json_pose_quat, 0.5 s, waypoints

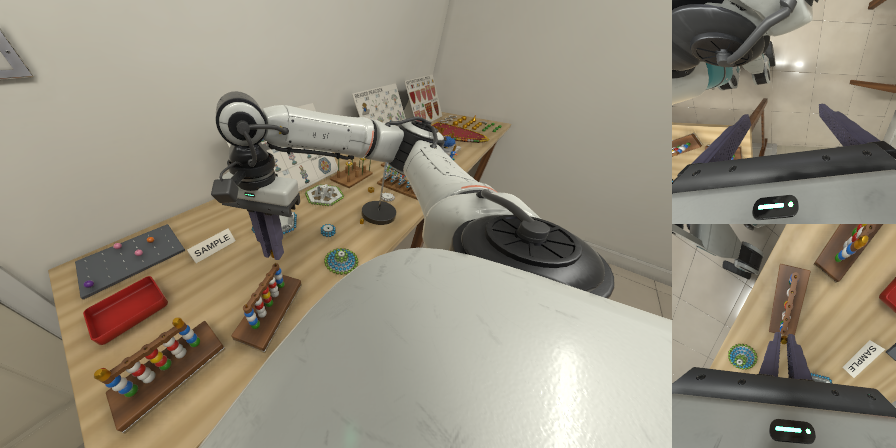R 394 -298 140, 0 0 -100, 97 25 0, 13. L 195 285 290, 0 0 -100, 0 100 0, 128. Base. Head -60 39. Camera 113 -74 488, 39 -67 -64, -87 -50 0
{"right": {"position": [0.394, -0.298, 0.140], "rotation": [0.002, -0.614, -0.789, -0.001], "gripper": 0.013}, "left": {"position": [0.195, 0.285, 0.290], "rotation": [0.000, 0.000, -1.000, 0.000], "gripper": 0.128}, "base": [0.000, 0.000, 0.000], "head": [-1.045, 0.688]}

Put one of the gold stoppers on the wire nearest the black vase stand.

{"right": {"position": [0.392, -0.295, 0.131], "gripper": 0.008}}
